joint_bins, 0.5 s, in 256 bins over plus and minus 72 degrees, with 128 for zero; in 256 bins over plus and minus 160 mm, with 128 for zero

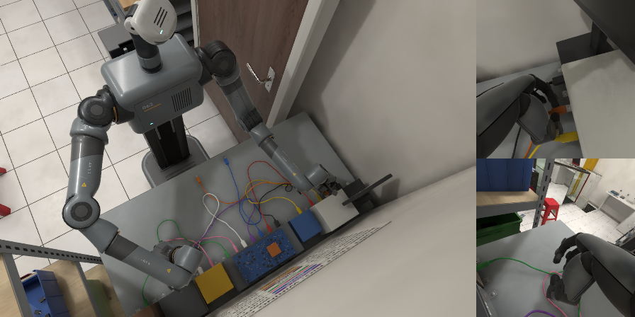R joints 73 52 -87 69 -94 104 12, 530 -281 125, 16 -20 -97, -91 -41 -6, 10, tips 17 28 107, 26 65 109, 6 44 75, -13 40 66. L joints 26 13 8 66 -16 -82 106, 627 441 38, 34 -16 -93, 20 -95 23, 0, tips 17 -35 108, 25 -57 109, 6 -45 63, -14 -43 56. Torso joints 766. Base. Camera 674 -149 1342, -26 25 -93, 53 84 7

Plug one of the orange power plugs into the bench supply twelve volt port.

128 128 128 127 128 128 128 27 128 128 128 128 128 128 128 128 128 128 128 128 131 129 128 123 128 129 129 0 129 123 125 128 132 124 128 128 129 128 128 128 128 128 128 128
